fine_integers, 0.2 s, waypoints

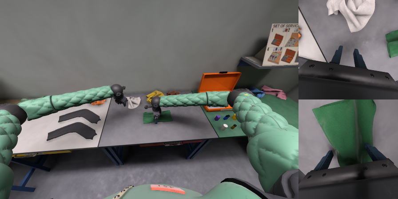R 679 -111 818, 0 0 -100, 100 -1 0, 100. L 768 174 933, 26 -1 -97, -56 -82 -14, 35. Base. Head -5 44. Camera 148 -6 1581, 71 -6 -70, -9 -100 0
67873,-11090,81752,22281,22134,-17,10000,76770,17354,93323,-29015,9267,-3827,3452,0,0,0,-875,7668

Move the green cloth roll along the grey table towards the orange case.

67882,-11044,81536,22281,22132,-1,10000,76766,17350,93326,-29017,9266,-3828,3452,-3,-3,1,-879,7668
